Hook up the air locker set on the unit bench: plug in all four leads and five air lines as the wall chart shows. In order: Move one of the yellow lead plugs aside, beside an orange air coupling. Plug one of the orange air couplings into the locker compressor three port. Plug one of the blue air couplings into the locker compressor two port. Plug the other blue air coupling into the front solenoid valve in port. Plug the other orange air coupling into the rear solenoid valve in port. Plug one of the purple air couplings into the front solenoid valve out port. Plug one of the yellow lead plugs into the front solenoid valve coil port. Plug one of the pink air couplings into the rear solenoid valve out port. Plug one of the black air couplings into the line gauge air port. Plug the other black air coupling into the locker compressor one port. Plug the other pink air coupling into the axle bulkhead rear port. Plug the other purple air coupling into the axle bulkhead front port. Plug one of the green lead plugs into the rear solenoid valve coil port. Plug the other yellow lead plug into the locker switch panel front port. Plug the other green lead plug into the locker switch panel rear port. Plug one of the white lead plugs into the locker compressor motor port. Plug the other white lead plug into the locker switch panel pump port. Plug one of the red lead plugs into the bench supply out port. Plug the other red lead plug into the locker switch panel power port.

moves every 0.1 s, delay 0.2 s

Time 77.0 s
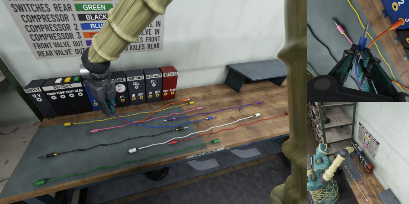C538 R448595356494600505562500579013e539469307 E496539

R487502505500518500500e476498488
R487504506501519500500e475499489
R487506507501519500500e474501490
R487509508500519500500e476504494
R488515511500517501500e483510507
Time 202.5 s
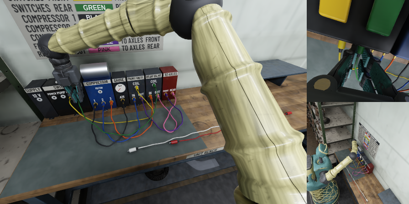C538 R408589373499600505597500526013e522506341 E496539

R500501505
R500501503501500501512
R501501502
R501501501501500500500
R499501498
R498500497
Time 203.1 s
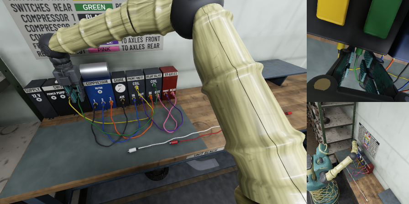C538 R408589373498600505597500525026e523505341 E496539

R500495495500498500500
R504488490500495500500
R513486482500490500503e520489497
R522489477500486500505e530490500
R529498478500483500500e536493502
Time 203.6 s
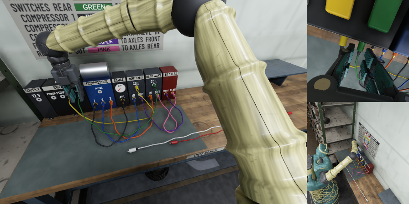C538 R409587370498600506596500529025e524503339 E496539

R532507480500482500503e537497504
R532511481500481500500e537500505
R533511481500481500503e537501505
R533511481500481500500e536503505
R533511481499482500503e535505505
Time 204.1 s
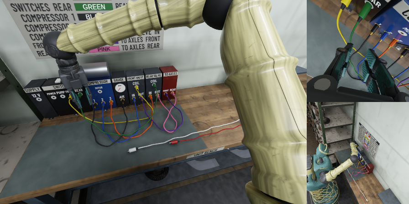C538 R424586359496600506582500557033e542500341 E496539

R533511482499482499500e536506504
R533510482500482499504e535506503
R533510481500481500500e535507502
R532511481499481500500e535508501
R531511481499482500500e533510501
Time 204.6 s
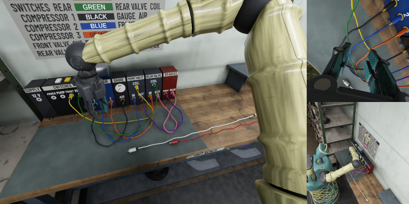C538 R442591349494600505557500582043e562503344 E496539

R532511481500482500505e533510500
R532510481500481499500e533510500
R532510481499482499503e533511499
R532511482499482500500e534512498
R533511481500481500503e534513497
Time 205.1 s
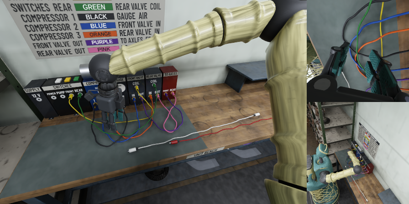C538 R460597339492600502524500597048e581509345 E496539

R533510481500481500500e533513496
R530511482500482500500e531514495
R526515484499482499500e525515498
R521518487499483499500e519516500
R512517493500487500500
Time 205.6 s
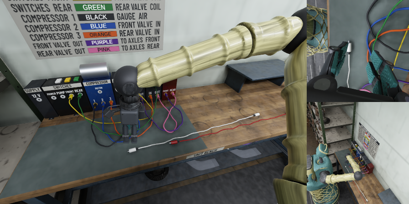C538 R478602329491600500489499599054e599517344 E496539

R506514497500491500500
R501508499
hold
hold
R500501500
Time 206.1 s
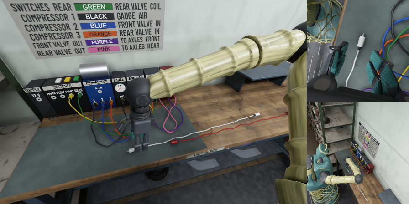C538 R485609325492600498468500595054e605523344 E496539

R499502500500499500468
R496508500
R494515500
R496519500e494507507
R499519500e497509506
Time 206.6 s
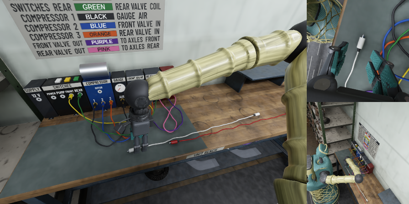C538 R484610325492600497467500594054e603523345 E496539

R500516499
R500512499
R500507499
R500505500500500500490
R500505500499500500490
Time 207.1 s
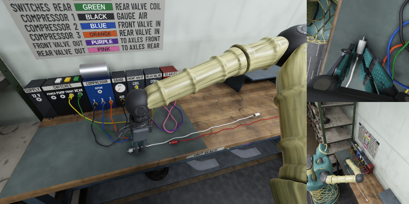C538 R483619325492600497467500594022e601527348 E496539

R500505500500500500480
hold
hold
hold
R500503500
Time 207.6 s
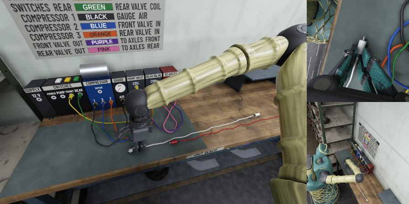C538 R483619325492600498467500594013e600527348 E496539

R499496500499501500500
R499486500500502500500e505493495
R499469501500504500500e507485490
R497457503500506500500e507477485
R490457508500511500500e499474486
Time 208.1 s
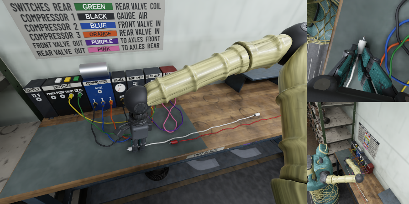C538 R483614325492600497469500595013e601526347 E496539

R484465513500516500500e491476490
R480475516500518500500e486479494
R480483517500519500500
R480489518500519500500
R480493518500518500500
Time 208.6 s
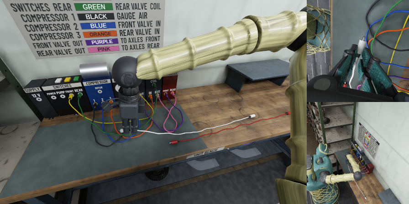C538 R476594331492600499495500600013e599514342 E496539

R479495518500518500500e480488500
R479495517501518500500e479489500
R479495517501518500500e479488499
R479495517501519501500
R479495518500519501500
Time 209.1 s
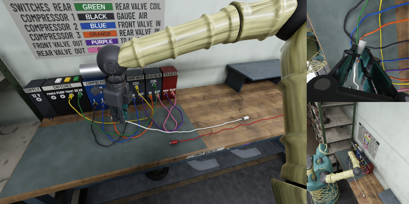C538 R465590341492600502530500595013e587507342 E496539

R479495518500518500500
R479494518501518500500e476490498
R479495517501518500500
R480495517500518500500
R480494517500518500500
